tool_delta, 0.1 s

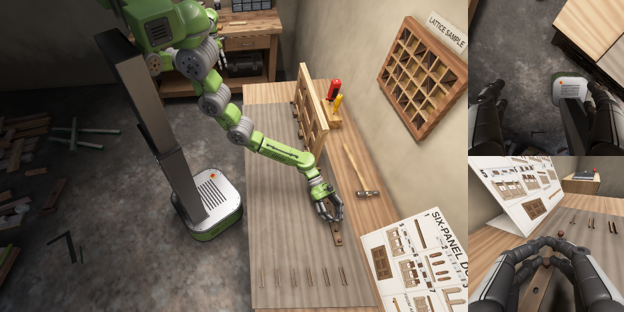R 343 923 387, 40 42 -81, -90 0 -44, 0, tips 18 -6 146, 18 5 147, -18 12 147, -18 -13 147. L -165 758 1340, 0 100 0, 58 0 -81, 126, tips 18 74 147, 18 -74 147, -18 -74 147, -18 74 147. Base. Camera 989, -6 78 62, 100 8 0

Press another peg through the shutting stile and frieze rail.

R511500491500498504501t500513493i500480489m500479490r500521491 L500500500 B500500500
